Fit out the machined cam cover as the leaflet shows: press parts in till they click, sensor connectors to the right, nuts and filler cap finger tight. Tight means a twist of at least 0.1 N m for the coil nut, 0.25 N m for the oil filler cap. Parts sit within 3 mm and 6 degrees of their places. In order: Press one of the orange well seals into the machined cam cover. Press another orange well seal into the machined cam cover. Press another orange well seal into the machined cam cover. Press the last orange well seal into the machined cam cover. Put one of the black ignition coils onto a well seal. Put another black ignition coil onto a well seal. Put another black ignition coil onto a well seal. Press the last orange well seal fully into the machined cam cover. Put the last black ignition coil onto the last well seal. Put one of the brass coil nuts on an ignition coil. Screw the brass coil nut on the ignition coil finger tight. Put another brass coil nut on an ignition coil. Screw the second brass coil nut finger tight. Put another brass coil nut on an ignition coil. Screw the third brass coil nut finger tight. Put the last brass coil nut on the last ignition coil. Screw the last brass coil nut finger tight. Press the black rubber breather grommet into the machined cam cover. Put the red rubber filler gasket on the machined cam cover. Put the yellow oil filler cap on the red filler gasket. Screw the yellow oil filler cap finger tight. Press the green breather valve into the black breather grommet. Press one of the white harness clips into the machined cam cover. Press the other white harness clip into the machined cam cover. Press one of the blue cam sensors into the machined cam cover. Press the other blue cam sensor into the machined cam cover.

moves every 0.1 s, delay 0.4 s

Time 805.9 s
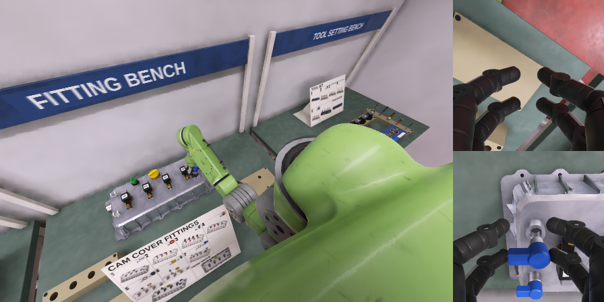C551 R460670350499600500414500449036t519474647i518526646m482528647r482471647e508626291 L378664179500600500452500412016t518516647i518484647m482484647r482517647e447620209 E462552

R501513499m500478494
R501511499m500478493
R501509499r500522493
R501508500m500477493
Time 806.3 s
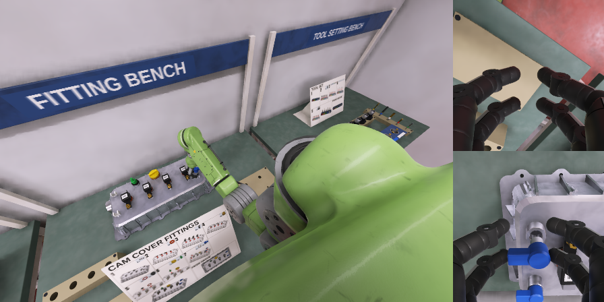C551 R460674350500600500414500449036t519474647i518526646m482528647r482472647e508627291 L378664179500600500452500412016t518516647i518484647m482484647r482517647e447620209 E462552

R501509500r500523493
R501509500
R501509499r500524493
R501507499m500476493
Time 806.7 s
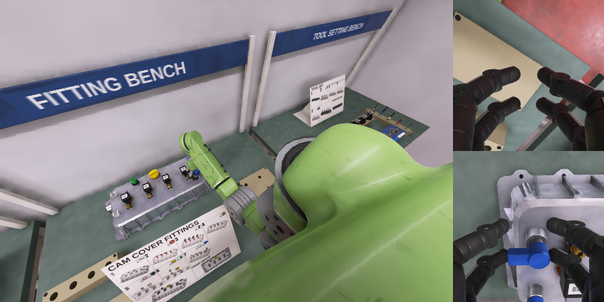C551 R460678350500600500414500449036t519474647i518526646m482528647r482472647e508629291 L378664179500600500452500412016t518516647i518484647m482484647r482517647e447620209 E462552

hold
Rm500476493r500525493
hold
Rm500475492r500525492
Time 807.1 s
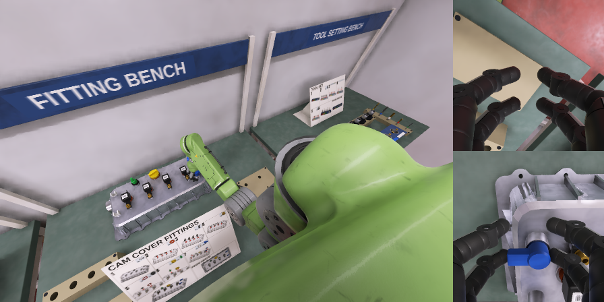C551 R460682350499600501414500449036t519474647i518526646m482528646r482472647e508631291 L378664180500600500452500412016t518516647i518484647m482484647r482517647e447620209 E462552

R501504500r500526492
R501502500
R501500500
R501498500m500474492r500527492
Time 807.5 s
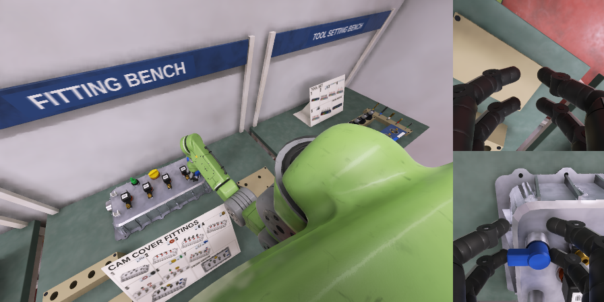C551 R460682350499600501414500449036t519474647i518526646m482528646r482472647e508631291 L378664180500600500452500412016t518516647i518484647m482484647r482517647e446620209 E462552

R501498500
hold
Rm500473492r500528491
hold
Rm500472491
